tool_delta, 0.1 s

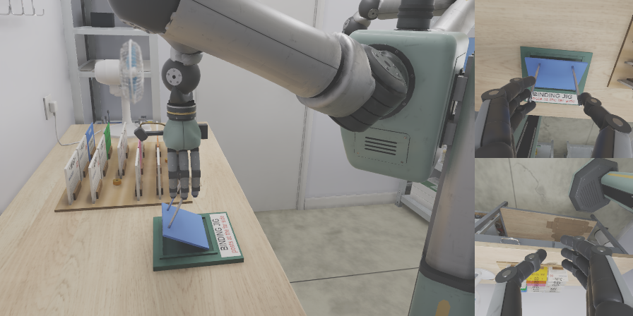R 312 229 1255, -31 94 -15, 43 0 -90, 22, tips 0 -21 145, 23 19 146, 0 19 146, -23 19 146. L -109 337 751, 0 100 -1, -21 1 98, 81, tips 0 52 145, 23 -37 147, 0 -46 147, -23 -37 147. Base. Camera 485, 1 34 94, 100 -3 0

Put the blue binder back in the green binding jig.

R500500500500500500501t500500500i500500500m500500500r500500500 L497500502500500500485t500495500i500500500m500508500r500500500 B500500500
